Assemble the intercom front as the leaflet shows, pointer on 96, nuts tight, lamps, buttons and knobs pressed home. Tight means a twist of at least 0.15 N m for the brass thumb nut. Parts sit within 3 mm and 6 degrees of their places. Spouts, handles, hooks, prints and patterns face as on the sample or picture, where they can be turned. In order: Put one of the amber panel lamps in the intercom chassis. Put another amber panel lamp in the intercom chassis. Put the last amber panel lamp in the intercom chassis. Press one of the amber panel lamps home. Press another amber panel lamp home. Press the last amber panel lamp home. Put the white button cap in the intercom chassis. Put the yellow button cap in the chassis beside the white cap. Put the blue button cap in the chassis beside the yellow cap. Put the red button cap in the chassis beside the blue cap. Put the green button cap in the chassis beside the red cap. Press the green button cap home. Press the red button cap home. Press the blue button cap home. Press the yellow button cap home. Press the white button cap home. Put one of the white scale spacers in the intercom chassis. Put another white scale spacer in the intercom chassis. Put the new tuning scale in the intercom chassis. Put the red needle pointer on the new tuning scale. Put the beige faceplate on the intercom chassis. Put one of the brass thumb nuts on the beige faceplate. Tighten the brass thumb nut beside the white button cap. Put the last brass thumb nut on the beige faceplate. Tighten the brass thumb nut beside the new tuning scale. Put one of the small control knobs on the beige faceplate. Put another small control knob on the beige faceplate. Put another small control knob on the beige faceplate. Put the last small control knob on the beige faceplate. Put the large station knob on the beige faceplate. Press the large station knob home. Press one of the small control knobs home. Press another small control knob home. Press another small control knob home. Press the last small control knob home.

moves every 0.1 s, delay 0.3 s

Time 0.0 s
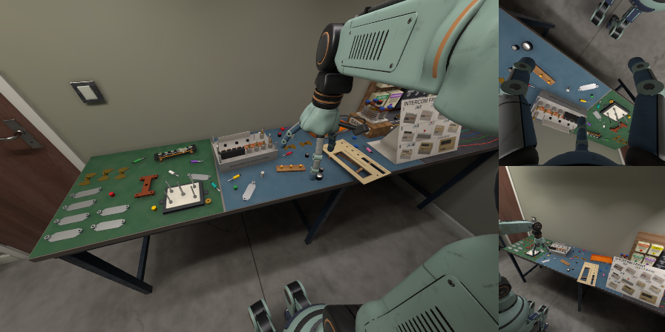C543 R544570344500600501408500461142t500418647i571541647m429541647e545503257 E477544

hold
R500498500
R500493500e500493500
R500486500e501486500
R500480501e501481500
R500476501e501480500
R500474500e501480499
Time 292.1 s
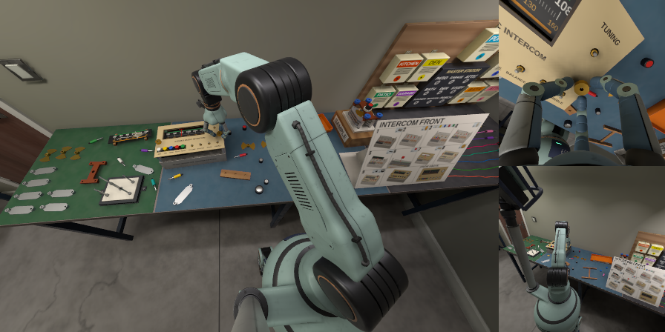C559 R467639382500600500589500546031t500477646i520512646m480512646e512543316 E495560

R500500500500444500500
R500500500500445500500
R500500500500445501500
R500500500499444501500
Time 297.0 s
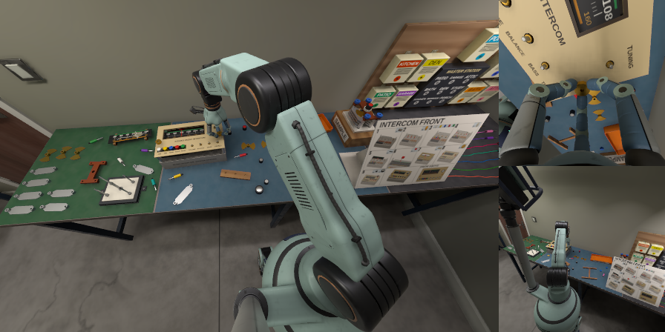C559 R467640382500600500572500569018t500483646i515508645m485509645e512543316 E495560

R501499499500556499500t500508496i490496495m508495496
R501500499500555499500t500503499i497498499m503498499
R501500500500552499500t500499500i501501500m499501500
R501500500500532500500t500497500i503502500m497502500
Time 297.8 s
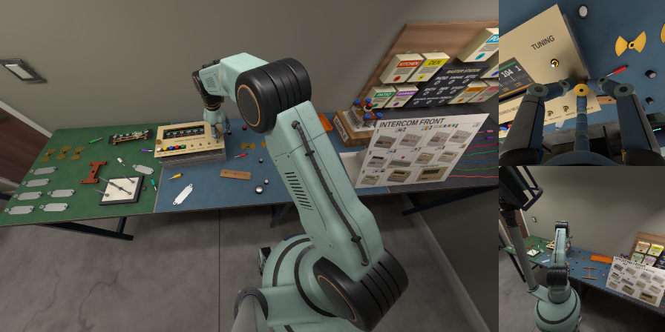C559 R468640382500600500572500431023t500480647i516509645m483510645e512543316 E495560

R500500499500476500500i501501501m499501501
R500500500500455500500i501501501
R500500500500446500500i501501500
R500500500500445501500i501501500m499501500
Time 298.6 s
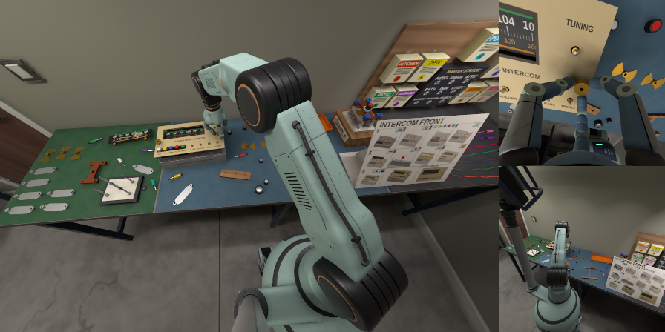C559 R468640382500600500600500499029t500477646i519511646m481511646e512543316 E495560

R500500500499444500500
R500501500499445501500
R500500500500445501500
R500499500500444501500
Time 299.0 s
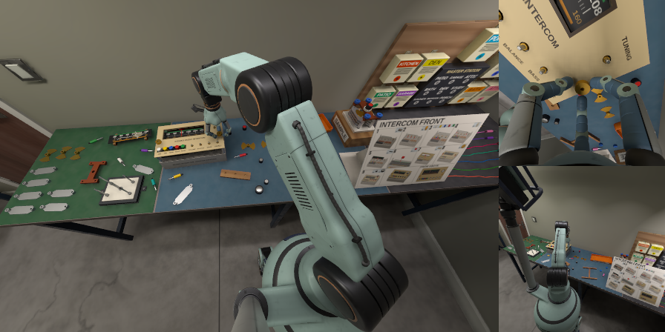C559 R468640382500600501575499566030t500476646i520512646m480512646e512542316 E495560

R500499500500445500500
R500500500500445500500
R500500500499445500500
R500500500499445500500
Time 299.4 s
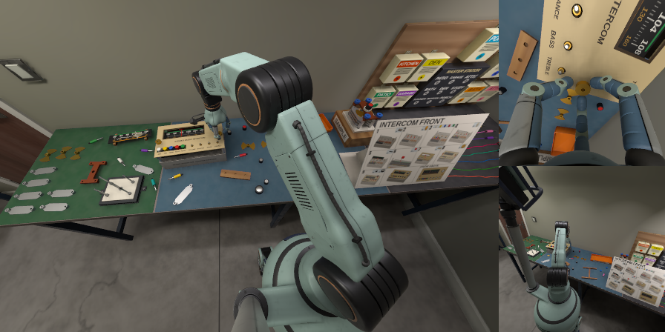C559 R468640382500600500490500599031t500476646i520512646m480512646e512542316 E495560

R500500501500445500500
R500500500500444500500
R500500500500444500500
R500500500499445501500
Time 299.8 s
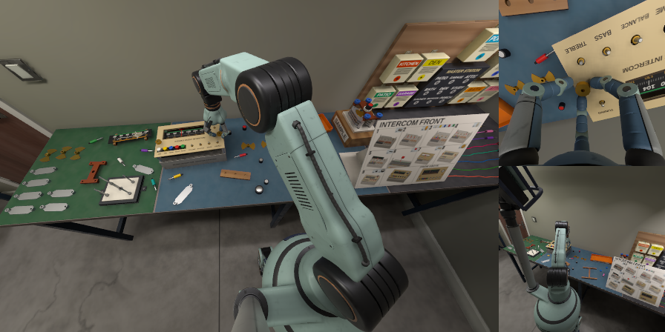C559 R468640382500600500419500559031t500476646i520512646m480512646e512542316 E495560

R500500500499445501500
R500500500500445500500
R500500500500445500500
R500500500500444500500
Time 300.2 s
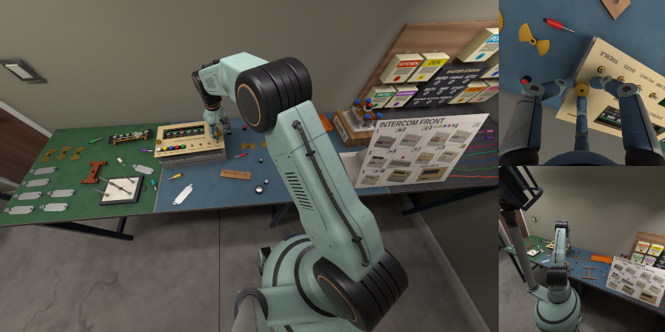C559 R468639382500600500402500478031t500476646i520512646m480512646e512542316 E495560

R500500500500444501500
R500500500500444501500t500505500i497498500m503498500
R500500500500445500500
R500500500500449500500t500505500m503498500
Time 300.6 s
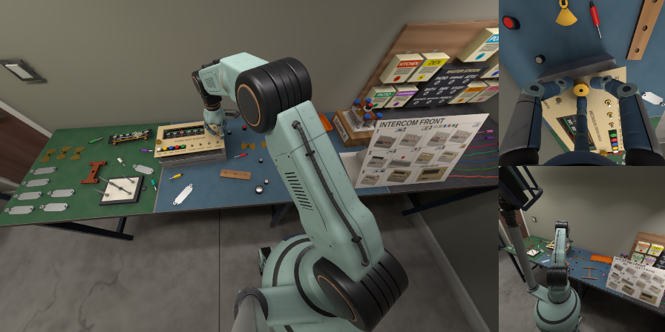C559 R468640382500600500451500413031t500476646i520512646m480512646e512543316 E495560

R500500500500469500500t500499500i497498500m504498500
R500499500500488500500t500503499i498499499m503499499
Rt500507497i493496496m507496496
R500500500t500509496i492495495m509495495
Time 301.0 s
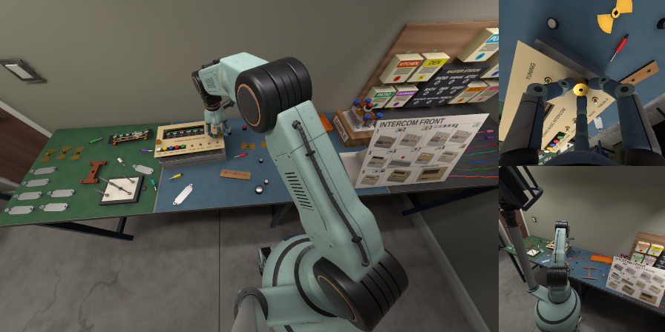C559 R468640382500600500530500404024t500480647i517510646m482510646e512542316 E495560

R500500500500505500500
R500499500500524500500t500508497i492495497m509495496
R500499500500544500500t500508497
R500499500500553500500t500509496i490495495m509493495
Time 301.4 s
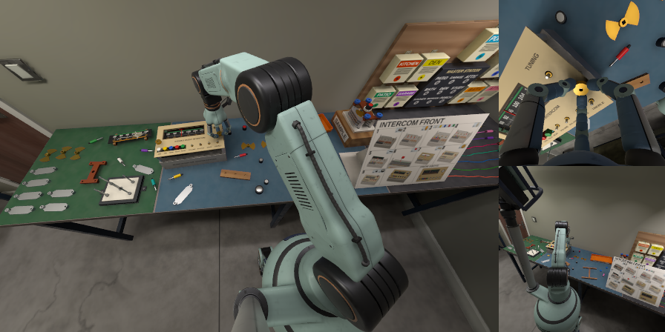C559 R468640382500600500540500408019t500482646i515509645m485509645e512542316 E495560

R500500500500555500500t500510495i489494494m510492494
R501500500500555499500t500511495i488493493m511491493
R501500500500555499500
R500500500500556499500i489493494
